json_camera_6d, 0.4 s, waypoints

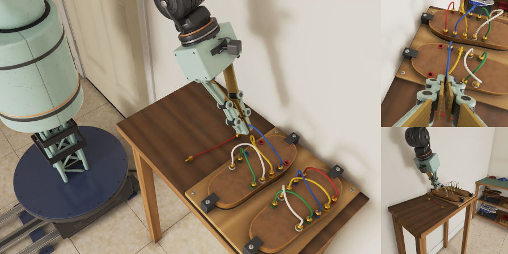R 126 -6 867, 43 79 44, -65 61 -45, 3. Base. Camera 760, 0 -66 -75
{"arm": {"position": [0.126, -0.006, 0.867], "rotation": [0.625, 0.092, -0.775, -0.650, 0.611, -0.452], "gripper": 0.003}, "base": [0.000, 0.000, 0.000]}

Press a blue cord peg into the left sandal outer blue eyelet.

{"arm": {"position": [0.128, 0.021, 0.862], "rotation": [0.595, -0.043, -0.802, -0.637, 0.583, -0.504], "gripper": 0.000}, "base": [0.000, 0.000, 0.000]}
